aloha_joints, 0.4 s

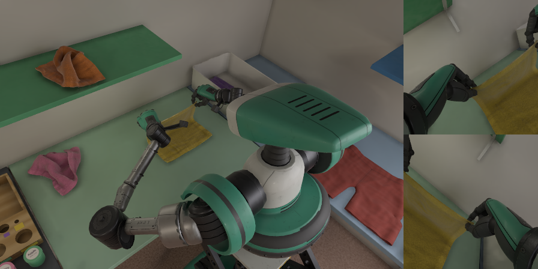R joints 59 65 -59 119 24 -45 57, 587 -194 132, 43 10 -90, 88 19 44, 0, tips 16 40 123, 17 55 125, 6 45 63, -10 43 56, -22 42 51. L joints 61 42 -63 114 16 -55 65, 584 36 133, 39 -26 -88, -88 18 -44, 0, tips 16 -37 126, 22 -53 126, 4 -50 125, -13 -47 121, -28 -49 109. Torso joints 212. Base. Camera -160 515 1015, 48 -50 -72, -65 -76 9
[1.068, 0.732, -1.104, 1.992, 0.282, -0.966, 1.131, 0.00, 0.016, -0.037, 0.126, 0.022, -0.053, 0.126, 0.004, -0.050, 0.125, -0.013, -0.047, 0.121, -0.028, -0.049, 0.109, 1.024, 1.140, -1.038, 2.068, 0.421, -0.778, 1.001, 0.00, 0.016, 0.040, 0.123, 0.017, 0.055, 0.125, 0.006, 0.045, 0.063, -0.010, 0.043, 0.056, -0.022, 0.042, 0.051, 0.212, 0.000, 0.000, 0.000]

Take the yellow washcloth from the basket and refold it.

[0.922, 0.770, -1.104, 2.100, -0.002, -0.947, 1.265, 0.00, 0.017, -0.061, 0.117, 0.020, -0.039, 0.121, 0.004, -0.045, 0.123, -0.013, -0.047, 0.121, -0.028, -0.049, 0.109, 0.870, 1.226, -1.031, 2.170, 0.072, -0.700, 1.273, 0.00, 0.017, 0.054, 0.118, 0.019, 0.040, 0.119, 0.006, 0.045, 0.062, -0.011, 0.043, 0.056, -0.021, 0.041, 0.052, 0.212, 0.000, 0.000, 0.000]
